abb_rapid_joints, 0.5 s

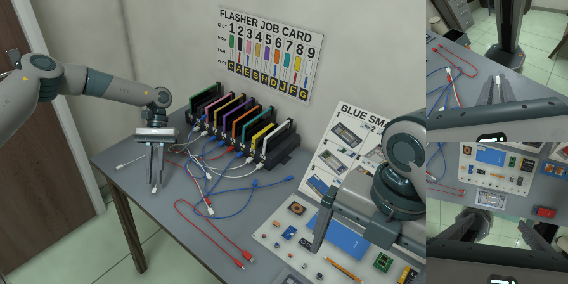R joints 92 57 -62 118 -75 115 -115, 490 -325 287, 0 0 -100, 0 -100 0, 128. L joints 94 39 -124 72 -36 86 52, 553 268 42, -58 -41 -71, -58 81 0, 21. Torso joints 658. Base. Camera 157 -312 756, 59 50 -64, 64 -77 -1
T_ROB_R: MoveAbsJ [91.5,56.9,-61.8,117.8,-74.6,115.3,-115.5], vmax, fine, tool0;
T_ROB_R: g_MoveTo 128.0;
T_ROB_L: MoveAbsJ [94.3,39.3,-124.1,72.5,-36.4,86.0,52.3], vmax, fine, tool0;
T_ROB_L: g_MoveTo 20.7;
Set_torso [658.4];
Set_base [0.0,0.0,0.0];

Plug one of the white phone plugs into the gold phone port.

T_ROB_L: MoveAbsJ [91.9,38.7,-124.0,71.6,-37.2,84.7,51.0], vmax, fine, tool0;
Set_base [0.1,0.0,0.0];
